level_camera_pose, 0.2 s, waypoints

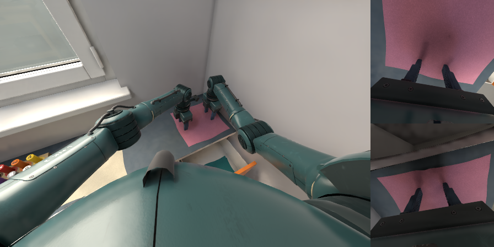R 138 562 508, 0 100 0, 46 0 -89, 52. L -11 562 437, 0 100 0, 46 0 -89, 52. Base. Head -8 52. Camera 1355, 0 79 62, 100 0 0
R534640377500600500546500411052 L497640359500600500546500411052 B500500500 E500500

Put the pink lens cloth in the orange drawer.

R534641377500600500546500411053 L497641359500600500546500411052
